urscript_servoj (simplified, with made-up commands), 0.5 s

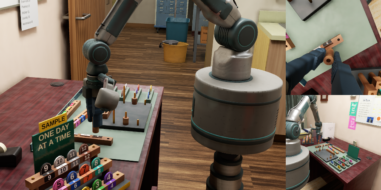R joints -44 46 99 1 35 -6, 438 403 94, 0 1 -100, -77 64 1, 21. Torso joints 194. Base. Camera -34 1436 616, 27 -90 -35, -95 -30 3
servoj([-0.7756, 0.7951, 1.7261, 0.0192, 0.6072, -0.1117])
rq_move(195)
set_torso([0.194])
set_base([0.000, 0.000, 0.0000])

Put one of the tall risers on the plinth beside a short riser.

servoj([-0.6307, 0.5902, 1.9723, 0.0132, 0.5749, -0.2512])
rq_move(254)
set_base([0.000, 0.000, -0.0001])
